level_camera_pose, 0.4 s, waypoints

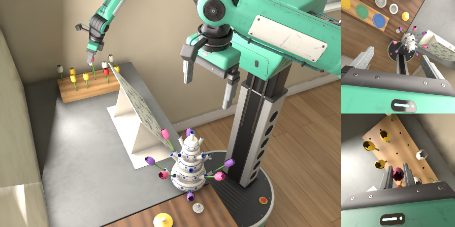R -390 874 1316, -36 93 1, 4 1 100, 23. L 92 442 547, -1 100 0, -68 -1 73, 110. Base. Camera 1862, 1 69 73, 100 -2 0
R403718579464593501504501600023 L523611387499600500432499573110 B500500500

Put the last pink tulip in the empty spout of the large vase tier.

R416709564467594495475496597022
